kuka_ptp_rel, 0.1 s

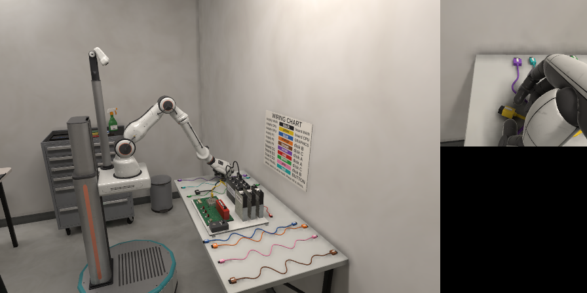R joints -2 42 110 -6 -21 54, 731 84 13, 20 42 -89, 91 -42 0, 16, tips 24 40 155, 24 93 156, 9 62 105, -14 59 91, -30 55 85. Torso joints 535. Base. Camera 62 -1672 814, 33 90 -29, 94 -35 -1

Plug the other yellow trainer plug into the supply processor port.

PTP_REL {A1 0.06, A2 0.02, A3 -0.08, A4 -0.19, A5 0.06, A6 0.11}
